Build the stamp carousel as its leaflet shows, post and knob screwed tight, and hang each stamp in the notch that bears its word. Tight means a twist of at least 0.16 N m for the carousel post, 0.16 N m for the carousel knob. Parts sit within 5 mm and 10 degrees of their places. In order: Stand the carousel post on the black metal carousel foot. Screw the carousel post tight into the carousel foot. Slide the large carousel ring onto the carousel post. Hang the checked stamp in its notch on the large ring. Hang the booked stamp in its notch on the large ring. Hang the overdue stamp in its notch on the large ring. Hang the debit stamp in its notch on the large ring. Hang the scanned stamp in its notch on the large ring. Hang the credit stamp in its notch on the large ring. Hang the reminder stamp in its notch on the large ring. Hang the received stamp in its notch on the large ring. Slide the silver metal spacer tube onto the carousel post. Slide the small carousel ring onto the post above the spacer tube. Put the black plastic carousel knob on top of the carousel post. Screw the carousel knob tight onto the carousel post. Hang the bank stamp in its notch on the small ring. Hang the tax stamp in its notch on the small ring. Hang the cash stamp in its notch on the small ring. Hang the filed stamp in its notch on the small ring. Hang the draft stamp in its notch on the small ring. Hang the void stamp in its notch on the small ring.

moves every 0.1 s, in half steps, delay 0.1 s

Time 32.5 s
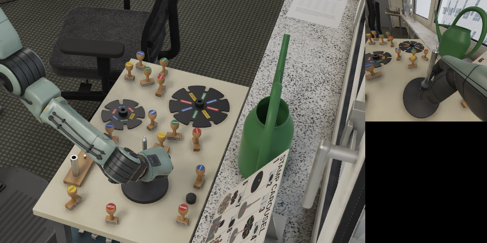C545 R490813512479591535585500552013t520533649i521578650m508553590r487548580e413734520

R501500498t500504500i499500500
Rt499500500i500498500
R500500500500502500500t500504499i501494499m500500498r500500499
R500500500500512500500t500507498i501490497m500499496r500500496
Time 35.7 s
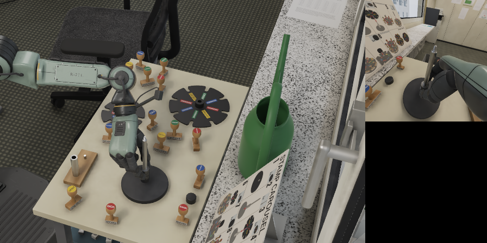C545 R488813513537591480454500411009t518536649i521575650m509553576r486551567e395750556

R506500505503560502500
R506500502502558504500
R506500502502556504500
R504500501503546502500
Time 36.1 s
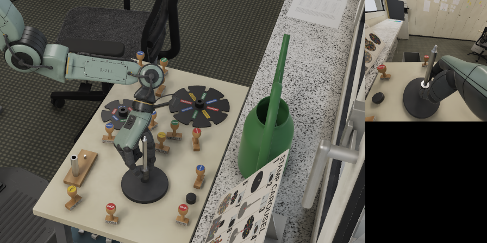C545 R489813513525591466420500441009t518537649i521575650m509554576r486552567e417740556

R503500500503532502500
R501500498502520501500
hold
hold
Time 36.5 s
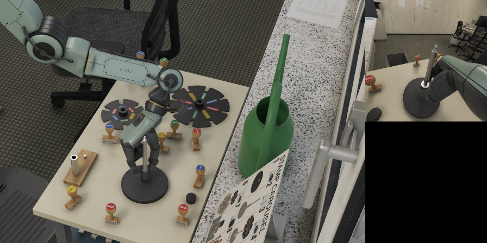C545 R489813513517591461409500459009t518537649i521576651m509554576r486552567e425734555

R500500500500500500500
hold
hold
hold
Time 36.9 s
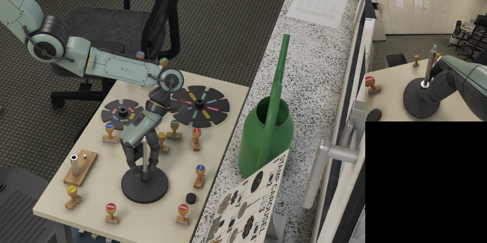C545 R489813513518590461409500459009t519537649i521576651m509554576r486552567e425734555

hold
R500500497503500502500t503505499i501495499
R501500496504498501500t500501500i500499500
R500500497504490501500t500499500i500501500
R498500499503480502500
R496502499502464501500t500499500i500500499
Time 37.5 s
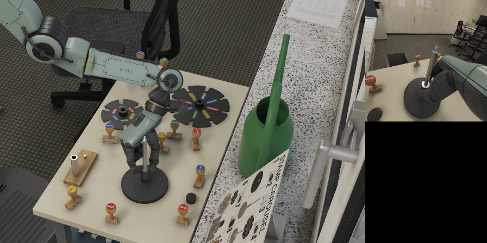C545 R489813513519591464411500454011t518536649i520578651m509554576r486552567e421737555

R495502496500450500500t500499500i500501500
R494502498500444500500t500496500i499504500
R494500498500440500500t500495500
R495502496498438499500t501497500m500500502r500499502
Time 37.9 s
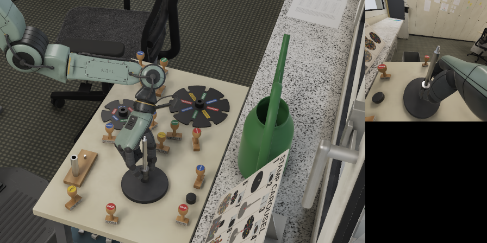C545 R489813513531592474435500424015t518533649i520580651m509554576r486552567e401747556

R497502495498438499500t501500500i500500499m500498508r500497507
R497502495500438500500m500498509r500497508
R497500495501438498500i500499500m499500506r500498508
R497500495500440497500m499501504r500500505
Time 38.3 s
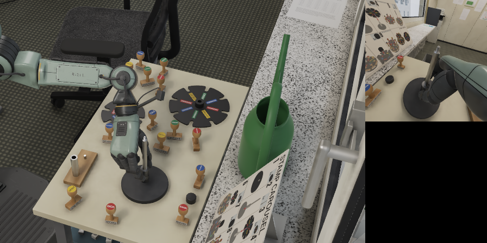C545 R489813513539592491477500403016t519532649i520581650m509552584r487549575e383753555

R497502495500440497500m500500503r500500503
R499502494501444498500m500500503r500500502
R501502496500448500500m500500503
R501500496498452499500
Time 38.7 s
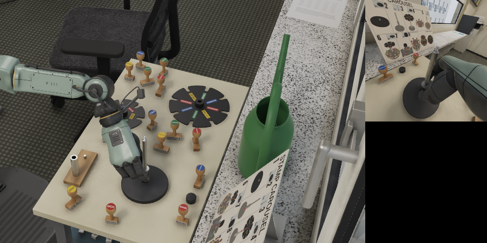C545 R489813512539592509521500402016t519532649i520581650m508553587r487548579e372754555

R501500496500456497500
R501500496501460498500m500500501
R501500496501462498500
R502500497501462498500
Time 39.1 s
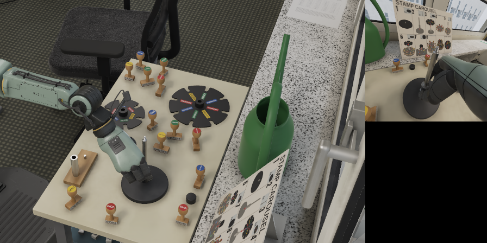C545 R489813512534592521552500415016t519532649i520581650m508552589r487548579e370754555

R502500497500462500500
R502500497500462500500
R502500497500460500500
R502502497500456500500
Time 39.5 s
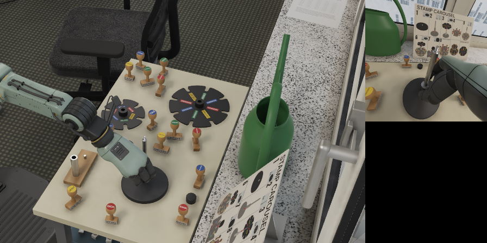C545 R489813512527591530575500434015t519532649i520581650m508552589r487548579e374754552

R502500497500452500500
R502500497502448501500
R505498497502446501500
R507498498500444500500
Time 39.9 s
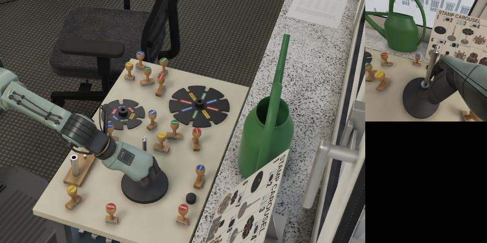C545 R489813512513591538594500467015t519532649i520581650m508552589r487548579e383752543

R506500499500440500500
R506500499502438501500
R506500499502440501500
R504500501502442501500
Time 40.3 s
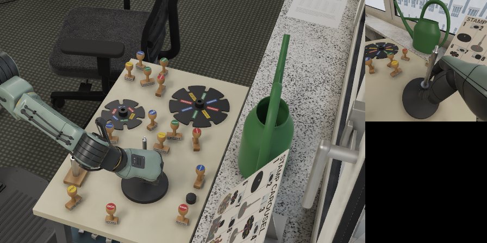C545 R490813512496591540599499512015t519532649i520581650m508552589r487548579e398745530

R503500502499446502500
R502498501499454502500
R502498501500468503500
R502498501499482502500
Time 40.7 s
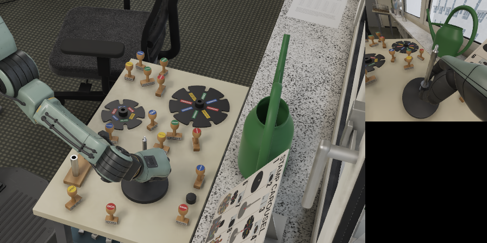C545 R490813512481591536588499548015t519532649i520581650m508552589r487548579e412734521

hold
hold
hold
Rt500501500i500498500
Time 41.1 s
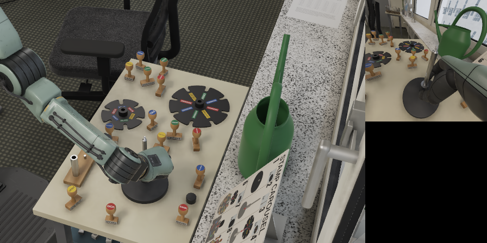C545 R490813512479591534585500553015t519532649i520581650m508552589r487548579e413734520

Rt500504500i500495500
R500502500t500505500i501494500
Rt500505500i501493500
Rt500501500i500498500
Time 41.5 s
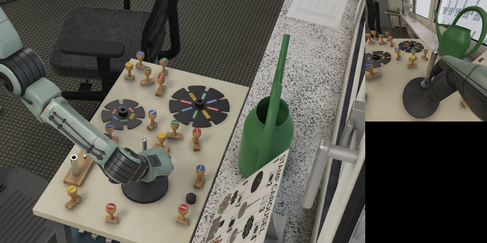C545 R490813512479591534585500552010t519535649i521576651m508552590r487548579e414733520

Rt501504499i501494498m500500499
R498502499502502501500t501508498i501491497m500500496r500500497
R498502499502510501500t501509497i502490497r500500496
R498500499500522500500m500500496
R496500499498536499500m500500496r500500497
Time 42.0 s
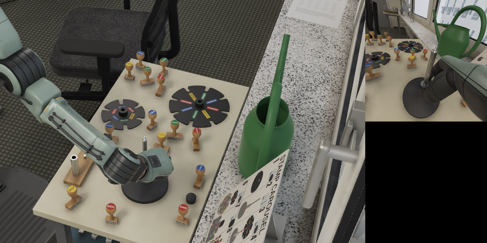C545 R490813512480591536588500547008t519536648i521575650m508553586r487549576e410736522

R496500499500548500500t501508498m500500496r500500497
R494500498501554498500m500500496r500500497
R494500498500558497500m500500496r500501497
R494500501500560500500m500500496r500501497
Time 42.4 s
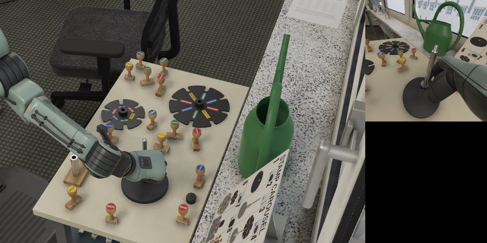C545 R489813512495591541599500512008t519536648i522575650m508553581r487549573e394747533

R494500501500560500500
R494500501498560499500t502508498m500501497r500501497
R495500503498560499500
R495500503500554500500
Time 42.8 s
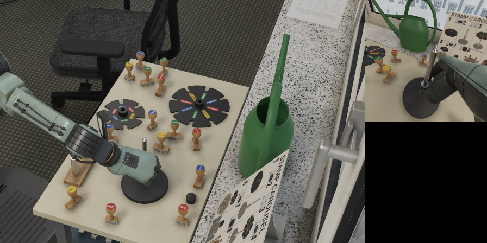C545 R489813512514591538594500465009t519536648i522575650m508554577r487550569e380753546

R496500502500550500500r500502499
R498500503500546500500
R498500503500542500500
R498500503500540500500
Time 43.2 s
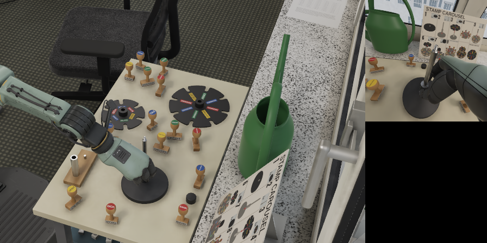C545 R489813512527591531574500433009t519536648i522575650m508554576r487552568e372754553

R498500503498538499500
R499500504498538499500
R499500504500538500500
R499500504502540501500
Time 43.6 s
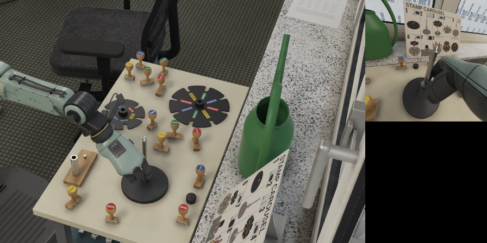C545 R489813512535591521551499414009t519536648i522575650m508554576r487552568e369754555

R499500504502542501500t504508498
R499502504500546500500
R501500506500548500500
R502500504502552501500
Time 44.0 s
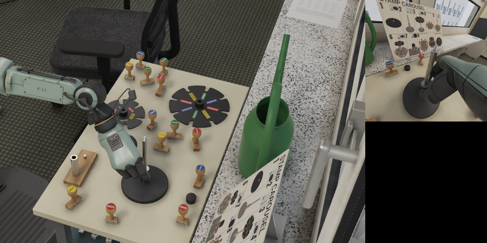C545 R488814512541591508520500402009t520536648i522575650m508554576r487552568e372754555

R502500504500558503500
R503500505500562503500
R503500505502562501500
R503500505502560501500
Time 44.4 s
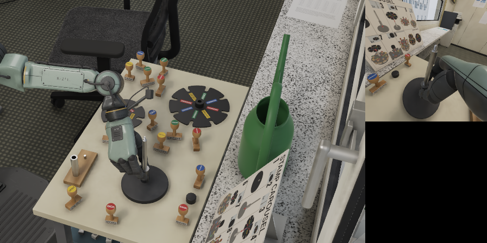C545 R488813513540591490476500403009t519536648i522575650m508554576r487552568e386752556

R506500505500560503500
R506500505500562503500
R506500505503562502500
R506500502503558502500
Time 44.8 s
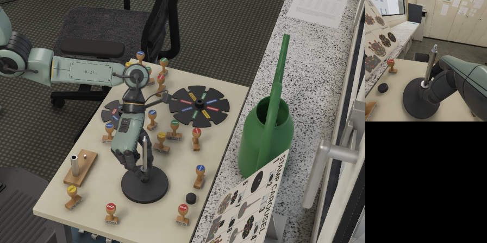C545 R489814513532591472434500425009t519536648i521575650m508554576r487552568e406745556

R506500502503554502500
R504498501503546502500
R504498501503532502500
R503498500503520502500
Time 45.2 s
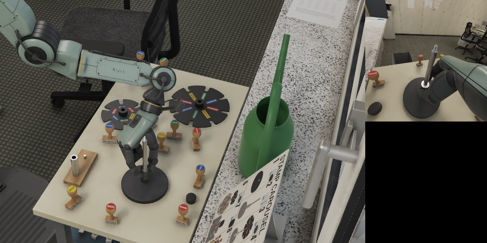C545 R489813513520591463411500454009t519536648i521575650m508554576r487552568e423736555

hold
hold
Rt502506499i500493498
Rt501502500i500498500
